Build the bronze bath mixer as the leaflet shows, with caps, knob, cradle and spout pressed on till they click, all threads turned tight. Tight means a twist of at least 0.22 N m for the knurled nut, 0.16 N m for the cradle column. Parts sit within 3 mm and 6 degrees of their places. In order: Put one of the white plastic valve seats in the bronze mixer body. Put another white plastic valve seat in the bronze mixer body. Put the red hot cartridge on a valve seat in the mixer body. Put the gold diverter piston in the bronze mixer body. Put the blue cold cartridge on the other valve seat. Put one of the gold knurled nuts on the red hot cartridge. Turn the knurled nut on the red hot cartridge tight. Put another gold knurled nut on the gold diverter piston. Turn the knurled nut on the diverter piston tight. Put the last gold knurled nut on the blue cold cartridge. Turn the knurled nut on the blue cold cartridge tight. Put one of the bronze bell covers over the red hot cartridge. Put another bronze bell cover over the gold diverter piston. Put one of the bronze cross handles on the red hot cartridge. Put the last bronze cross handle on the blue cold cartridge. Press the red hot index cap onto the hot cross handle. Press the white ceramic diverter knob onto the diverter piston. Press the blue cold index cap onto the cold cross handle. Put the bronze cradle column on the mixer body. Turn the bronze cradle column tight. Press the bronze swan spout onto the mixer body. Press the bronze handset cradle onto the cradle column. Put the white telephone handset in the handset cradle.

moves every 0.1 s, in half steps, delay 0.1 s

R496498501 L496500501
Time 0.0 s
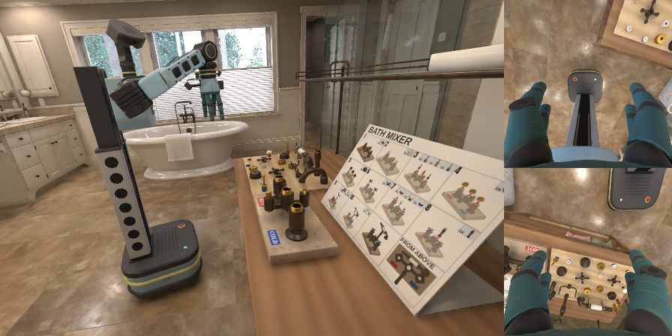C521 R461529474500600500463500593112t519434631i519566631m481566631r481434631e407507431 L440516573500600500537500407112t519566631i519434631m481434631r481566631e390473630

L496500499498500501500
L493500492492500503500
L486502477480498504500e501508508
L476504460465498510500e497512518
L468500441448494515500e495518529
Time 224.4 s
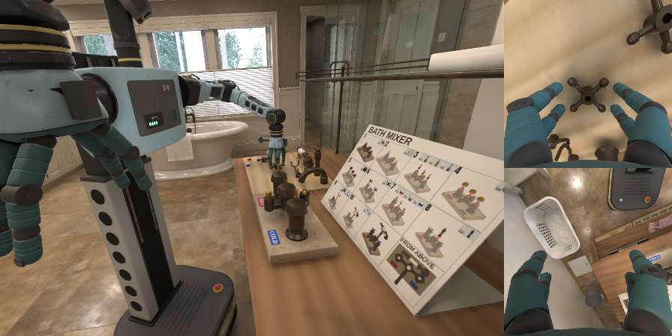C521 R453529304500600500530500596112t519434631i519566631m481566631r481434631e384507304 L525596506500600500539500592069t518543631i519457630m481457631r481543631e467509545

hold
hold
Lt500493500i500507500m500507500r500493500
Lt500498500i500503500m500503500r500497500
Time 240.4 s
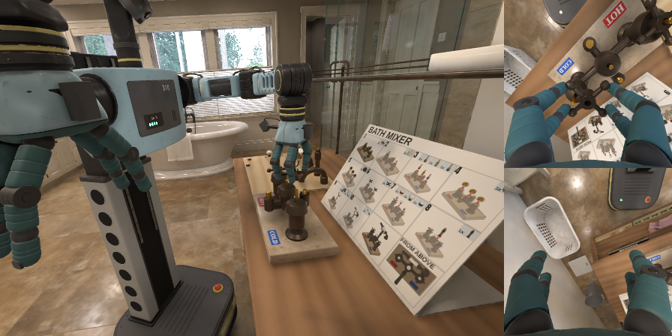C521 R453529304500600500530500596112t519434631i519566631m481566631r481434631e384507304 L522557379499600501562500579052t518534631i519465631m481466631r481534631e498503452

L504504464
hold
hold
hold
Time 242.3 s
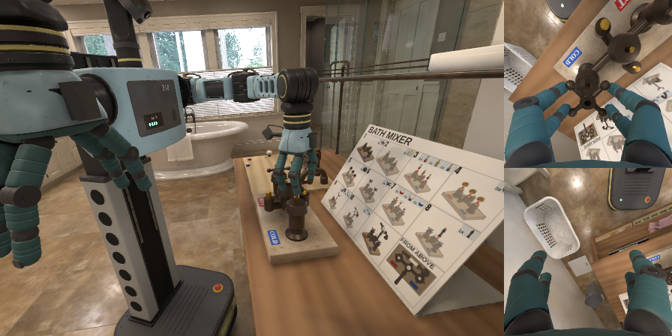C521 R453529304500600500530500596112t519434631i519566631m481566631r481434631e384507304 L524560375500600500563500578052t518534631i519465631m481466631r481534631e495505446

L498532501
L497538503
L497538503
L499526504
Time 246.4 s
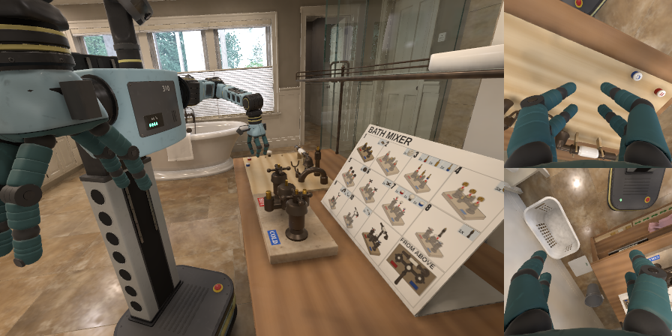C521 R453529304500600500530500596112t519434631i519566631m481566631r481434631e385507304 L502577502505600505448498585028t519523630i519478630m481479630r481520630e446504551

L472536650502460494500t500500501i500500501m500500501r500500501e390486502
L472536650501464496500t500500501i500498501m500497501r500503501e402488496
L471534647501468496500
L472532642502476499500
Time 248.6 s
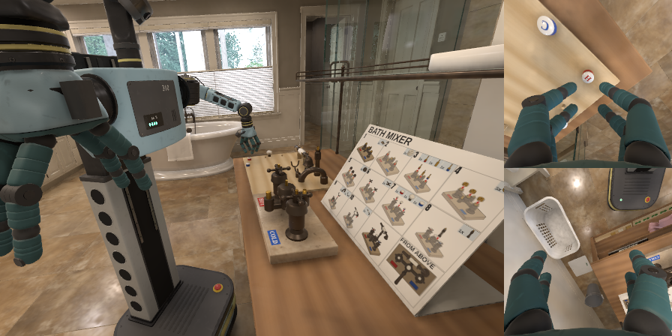C521 R453528304500600500530500596112t519434631i519566631m481566631r481434631e384507304 L494588549507599508425500566030t519523631i519477631m481477631r481523631e421501550

L498518499
L498532499
L500538500
L500538500
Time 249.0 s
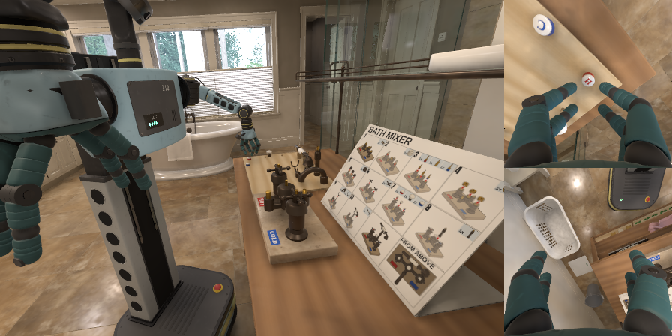C521 R453528304500600500530500596112t519434631i519566631m481566631r481434631e384507304 L494593549507599508425500566030t519523631i519477631m481477631r481523631e423502550

L498530499
L498518501
hold
hold
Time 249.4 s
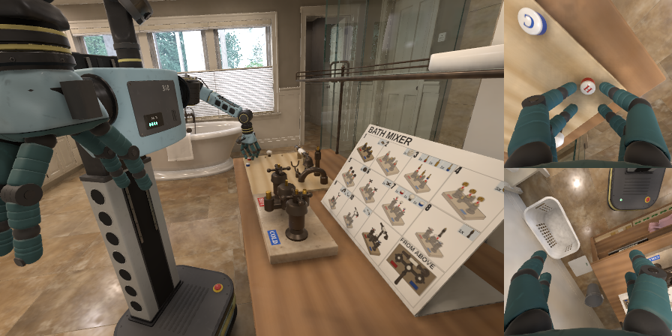C521 R453528304500600500530500596112t519434631i519566631m481566631r481434631e384507304 L494597549507599508425500566030t519523631i519477631m481477631r481523631e425502551

Lt500494500i500505500m500506500r500494500
Lt500497500i500502500m500502500r500498500
Lt500495498i500507498m500507498r500493498
Lt500494500i500504500m500505500r500495500
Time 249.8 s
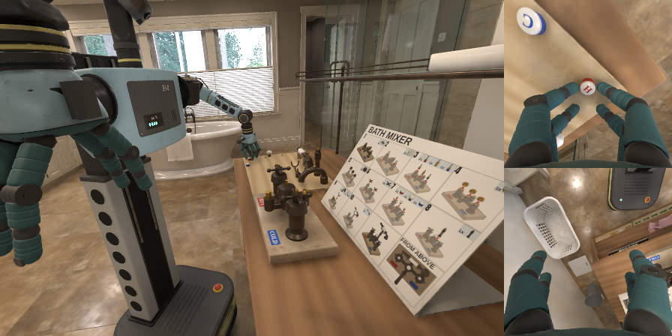C521 R453528304500600500530500596112t519434631i519566631m481566631r481434631e384507304 L494597549507599508425500566023t519519631i519480631m481480631r481520631e425502551

Lt500495500
Li500503501m500503501
Lt500503500i500498500m500504500r500496500
Lt500498500i500502500m500501500r500499500
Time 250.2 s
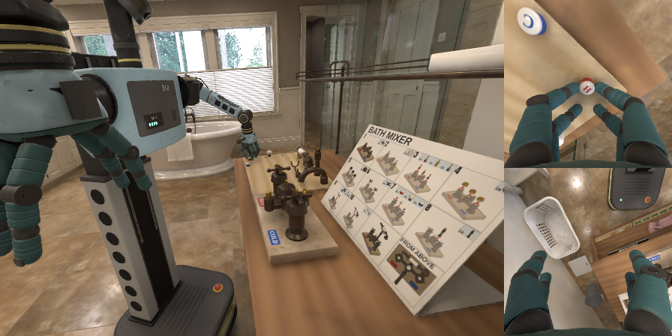C521 R453528304500600500530500596112t519434631i519566631m481566631r481434631e384507304 L494597549507599508425500566019t519516631i519481631m481485631r481515631e425502551

Lt500494498i500507498m500506498r500495498
Lt500490497i500512496m500509496r500491496
Li500512496m500509496
Li500513495m500507497r500493497
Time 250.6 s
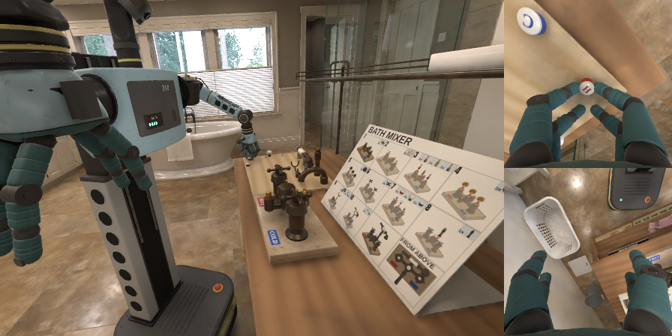C521 R453528304500600500530500596112t519434631i519566631m481566631r481434631e384507304 L494597549507599508425500566016t519514631i519482631m481492628r481508628e425502551

Li500513496r500496499
hold
hold
L501486498
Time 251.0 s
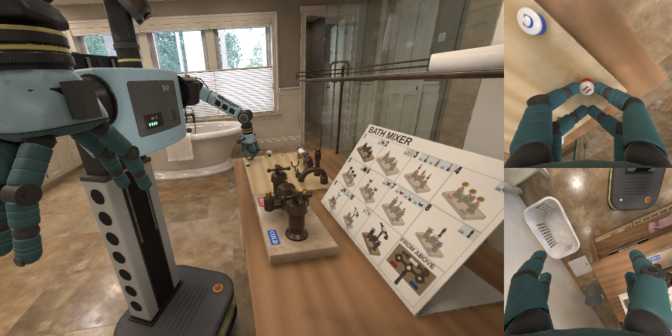C521 R453528304500600500530500596112t519434631i519566631m481566631r481434631e384507304 L494597549507599508425500566016t519514631i519482631m481493628r481507628e425502551

L500470492
L506458460
L514454423e504502501
L524454388e526506505
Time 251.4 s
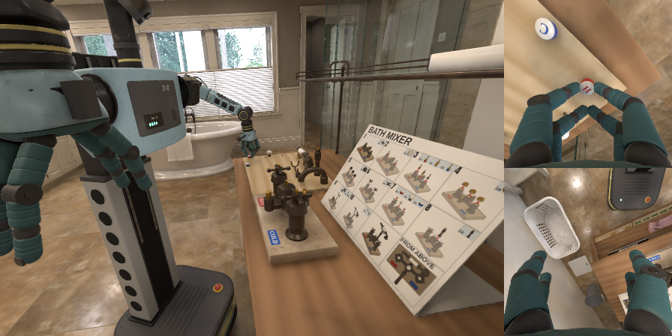C521 R453528304500600500530500596112t519434631i519566631m481566631r481434631e384507304 L495591543507599508425500566016t519514631i519482631m481493628r481507628e424501550

L529454369e544512508
L529456361500498500500e562514506
L528456358e579520507
L528458358498498499500
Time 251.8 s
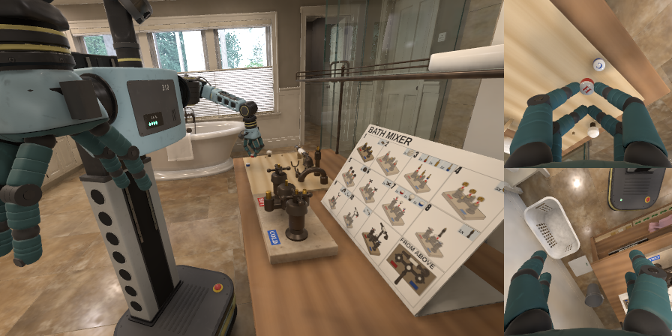C521 R453529304500600500530500596112t519434631i519566631m481566631r481434631e384507304 L500583520507599509425499566016t519514631i519482631m481493628r481507628e434504552

L528458358498498499500
L528460358
L528458358498498499500
L528458358498498499500
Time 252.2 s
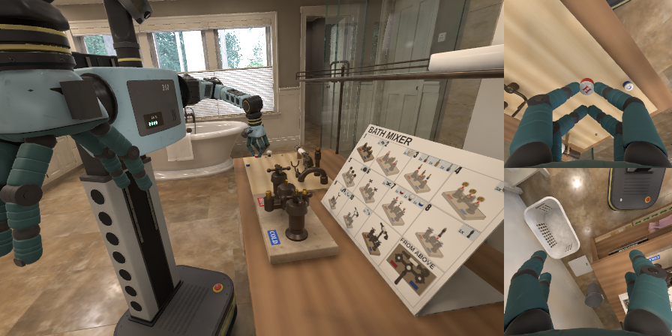C521 R453529304500600500530500596112t519434631i519566631m481566631r481434631e384507304 L505576495507599509424500565016t519514631i519482631m481493628r481507628e455506549

L528458358498496499500
L528458358
L530458359e633494407
L530456359498498499500e621488396
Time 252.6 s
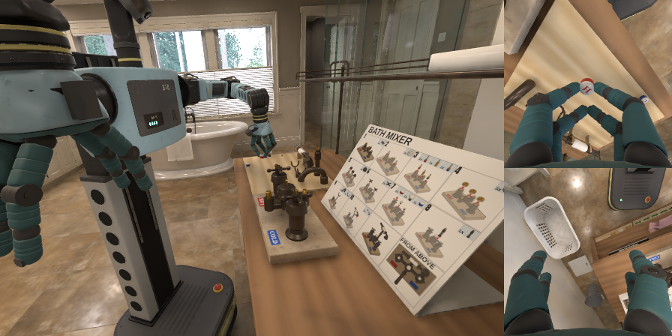C521 R453529304500600500530500596112t519434631i519566631m481566631r481434631e384507304 L510569470507599509423500563016t519514631i519482631m481493628r481507628e480506537

L532454359e607484386
L530456359498498499500e593480378
L530460359
L528466365
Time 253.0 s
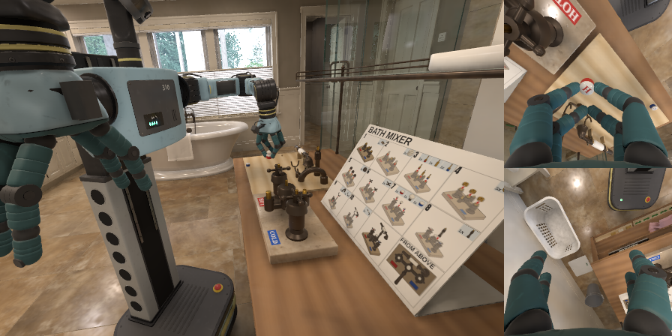C521 R453529304500600500530500596112t519434631i519566631m481566631r481434631e384507304 L516561446506599509422499562016t519514631i519482631m481493628r481507628e497503516

L527472375
L520480402
L514488431
L507494467
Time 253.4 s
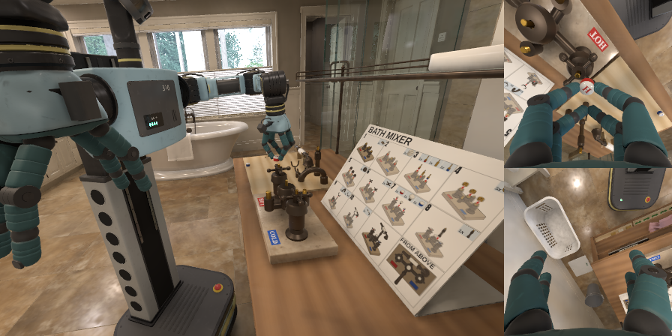C521 R453529304500600500530500596112t519434631i519566631m481566631r481434631e384507304 L520557427506599509422499562016t519514631i519482631m481493628r481507628e504502498

L505498489
L502500501
hold
hold
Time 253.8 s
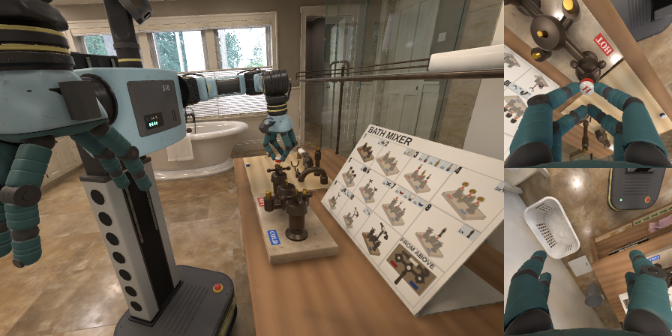C521 R453529304500600500530500596112t519434631i519566631m481566631r481434631e384507304 L520557425507599508422500562016t519514631i519482631m481493628r481507628e504502496

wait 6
L499498504
L498498506
hold
hold
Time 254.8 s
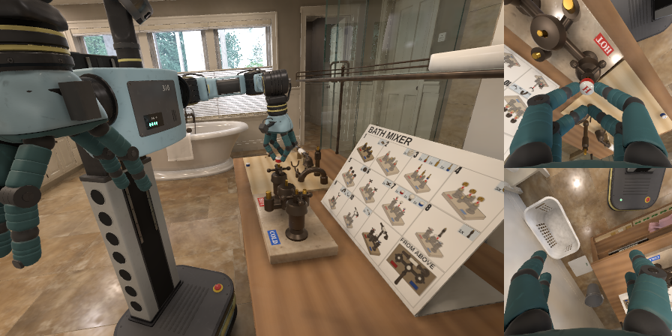C521 R453529304500600500530500596112t519434631i519566631m481566631r481434631e384507304 L520557425507599508422500562016t519514631i519482631m481493628r481507628e504502496

hold
L498506501500496500500
L498512501
L498516501
L499518504498498499500
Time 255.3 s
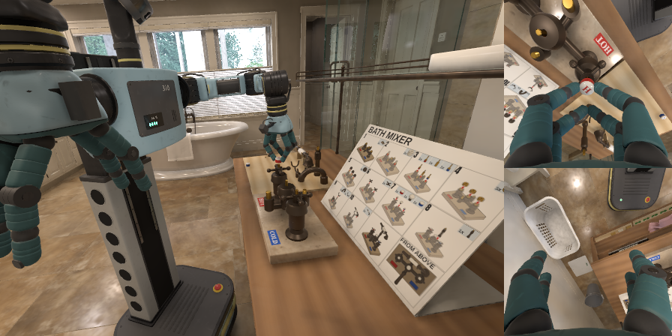C521 R453529304500600500530500596112t519434631i519566631m481566631r481434631e384507304 L520559425507599508421500561016t519514631i519482631m481493628r481507628e504503496

L499518504
L499518504
hold
hold
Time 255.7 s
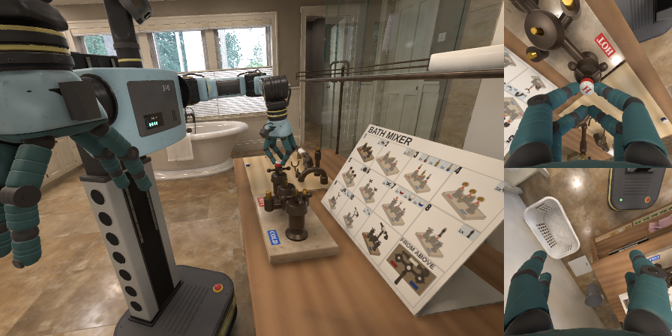C521 R453529304500600500530500596112t519434631i519566631m481566631r481434631e384507304 L520562425507599508420501561016t519514631i519482631m481493628r481507628e504504497

hold
L499506502t500492497i500515494m500504498r500496498
L499512502t500488495i500522490m500510495r500490495
L499516502t500487495i500523489m500512494r500489494
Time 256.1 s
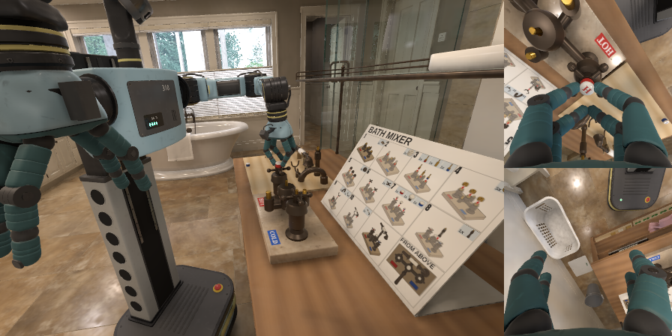C521 R453529304500600500530500596112t519434631i519566631m481566631r481434631e384507304 L520562425507599508420501561015t519514631i519483631m481493628r481506628e504504497

L499518502t500483493i500527487m500516492r500485492
L499518504t500481491i500530484m500519489r500481489
Lt500478489i500533480m500523485r500477485
Lt499476488i500536477m500526482r500474482
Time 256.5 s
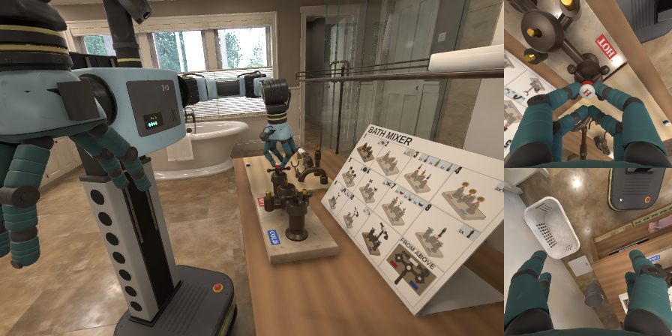C521 R453529304500600500530500596112t519434631i519566631m481566631r481434631e384507304 L520564425507600507421501561012t519513630i519485630m481495627r481505627e504505497

Lt499475486i500539473m500529478r500471478
Lt499474485i500540471m500530476r500470476
Lt500474485
L502504507i500540472
L502498507
L502494507
L502492509
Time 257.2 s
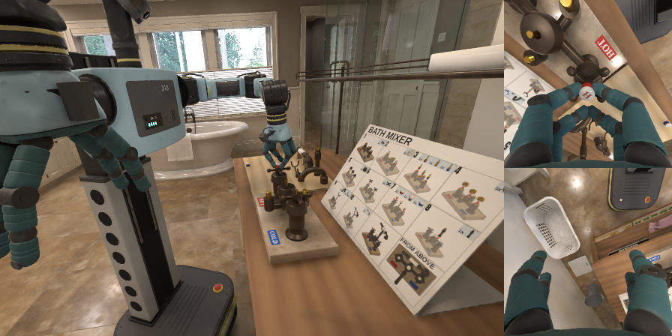C521 R453529304500600500530500596112t519434631i519566631m481566631r481434631e384507304 L520564424506600507421501561011t519512629i519485629m481495627r481505627e504505497

hold
hold
hold
L502494507t500486494i500523489m500517490r500483490
Lt500501500i500501500m500501500r500501500
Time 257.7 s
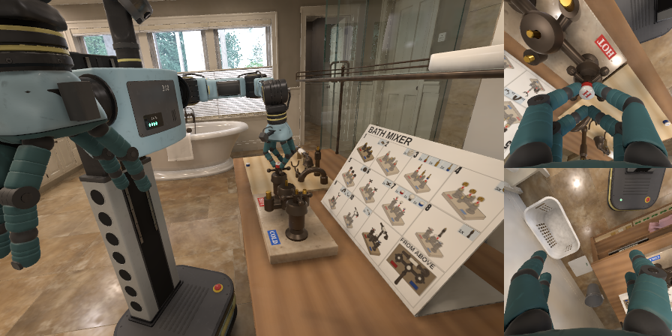C521 R453529304500600500530500596112t519434631i519566631m481566631r481434631e384507304 L520564425507599508421501561011t519512629i519485630m481495627r481505627e504505497

Lt500502500i500498500m500498500r500502500
Lt500504500i500496500m500496500r500504500
Lt499507500i500493500m500489501r500510501
Lt499509501i500492500m500487502r500512502
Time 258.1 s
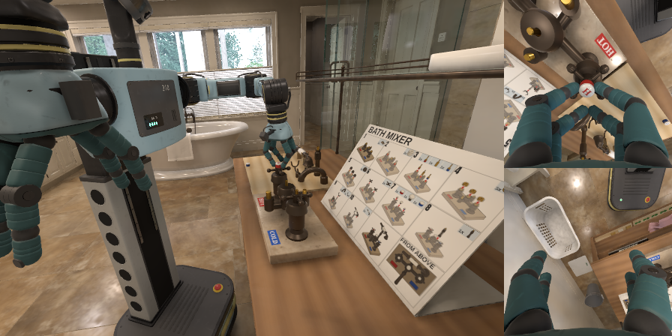C521 R453529304500600500529500596112t519434631i519566631m481566631r481434631e384507304 L520563425507599508420501561021t519517630i519480630m481491628r481510628e504505497

Lt499507501m500487503r500512503
Li500499500m500491502r500509502
L498490501
L499476504m500497501
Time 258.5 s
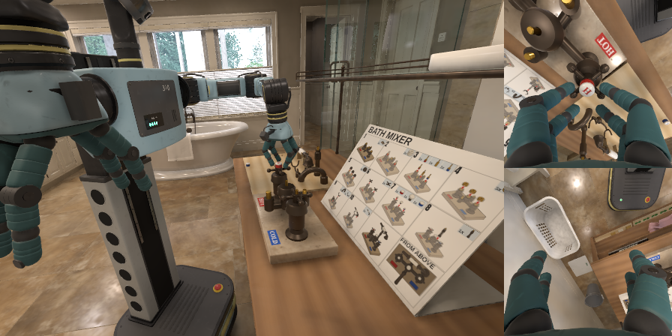C521 R453529304500600500529500596112t519434631i519566631m481566631r481434631e384507304 L520563425507599508420501561032t519524631i519475631m481479630r481521630e504505497

L498466514r500502501e497480510
L498464531
L497476564500498500500m500499500
L496498600500492500500m500499500r500501500
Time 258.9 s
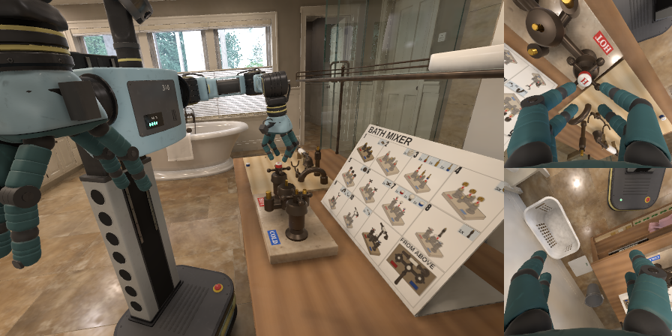C521 R453529304500600500530500596112t519434631i519566631m481566631r481434631e384507304 L520557429507599508420501561031t519524631i519476631m481477631r481523631e503502501

L496518631498486501500t500501500i500499500m500498500r500501500
L496530646498478501500
L497534650498472501500t500502500m500498500r500502500
L495534650498468501500
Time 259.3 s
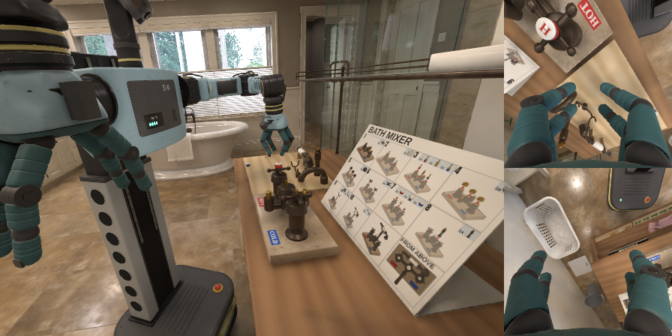C521 R453529304500600500529500596112t519434631i519566631m481566631r481434631e384507304 L520561453506600506414502551033t519525631i519475631m481475631r481524631e493505522

L495534650498464501500t500502500i500498500m500498500r500502500
L495534650496462501500
L495534650496460501500t500502500m500498500r500502500
L495534650496458501500t500501500
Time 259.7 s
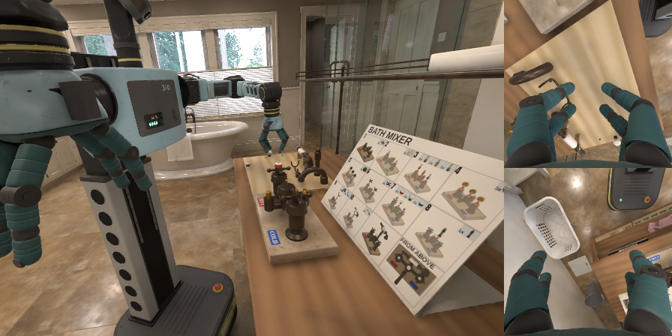C521 R453529304500600500530500596112t519434631i519566631m481566631r481434631e384507304 L519567478504600504405503531037t519527631i519474631m481474631r481526631e475506540

L495534650498456501500t500502500i500498500m500498500r500502500
L497532648498458501500t500501500
L497532648498458501500t500502500i500498500m500498500r500502500
Re499498502 L496532648498460501500e421498524
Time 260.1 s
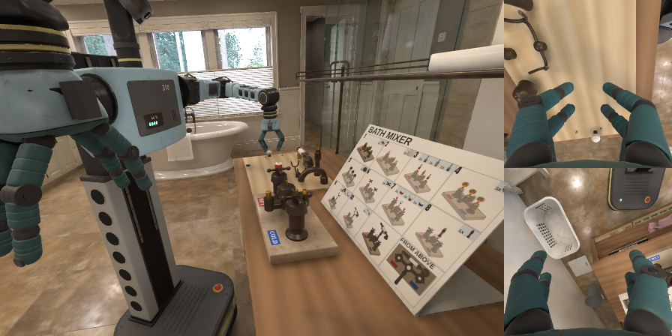C521 R453529304500600500530500596112t519434631i519566631m481566631r481434631e384507304 L519573504502600502400502506040t519528631i519472631m481472631r481528631e458505548

L496532648498460501500e432500515
L496532646498462501500e445502510
L496534646499466502500e459498506
L496534646499470502500e470498502
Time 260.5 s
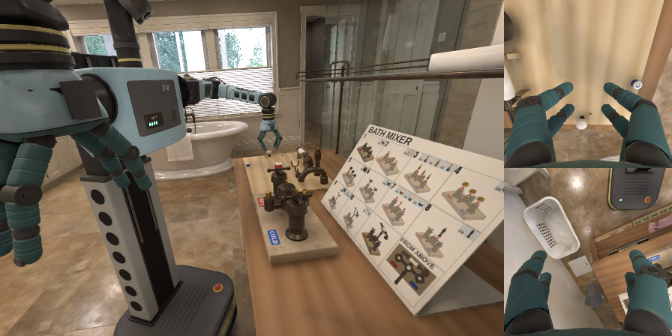C521 R453528304500600500530500596112t519434631i519566631m481566631r481434631e384507304 L518579529501600500401501483041t519529631i519472631m481471631r481529631e447505551

L495532644500474500500e483500502
L496528638500480500500e492502500
L496522617500488500500e501502498
L498516586e507504498
